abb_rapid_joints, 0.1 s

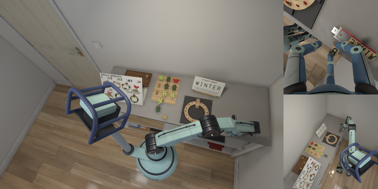R joints 68 54 70 20 70 11, 270 -508 939, 15 32 -94, 4 -95 -31, 39, tips 0 -35 146, 21 11 147, -20 11 147. Torso joints 316. Base. Camera -190 -159 2266, 41 27 -87, 26 -95 -17
MoveAbsJ [67.8,54.1,69.7,20.4,70.1,11.0], vmax, fine, tool0;
g_MoveTo 38.8;
Set_thumb [0.0,-35.3,146.2];
Set_index [20.8,11.3,146.6];
Set_middle [-20.5,10.8,147.3];
Set_torso [316.4];
Set_base [0.0,0.0,0.0];

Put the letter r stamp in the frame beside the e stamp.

MoveAbsJ [67.8,54.0,69.8,20.4,70.1,11.0], vmax, fine, tool0;
g_MoveTo 23.8;
Set_thumb [0.0,-35.4,146.2];
Set_index [11.7,10.4,143.8];
Set_middle [-10.5,9.1,144.0];
Set_base [0.0,-0.5,0.0];
